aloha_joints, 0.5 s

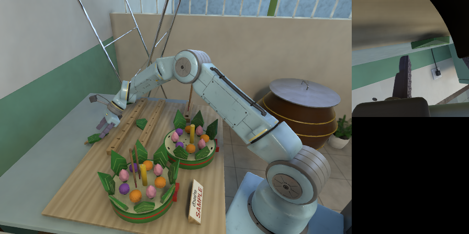R joints 14 60 17 69 31 54 69, 759 78 39, 29 69 -66, -88 47 10, 62. Torso joints 440. Base. Camera 121 448 547, 47 -68 -56, -82 -57 1
[0.238, 1.039, 0.303, 1.209, 0.550, 0.948, 1.204, 0.86, 0.440, 0.000, 0.000, 0.000]

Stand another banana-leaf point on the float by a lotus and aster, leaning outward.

[0.192, 1.085, 0.291, 1.167, 0.549, 0.937, 1.231, 0.86, 0.440, 0.000, 0.000, 0.000]
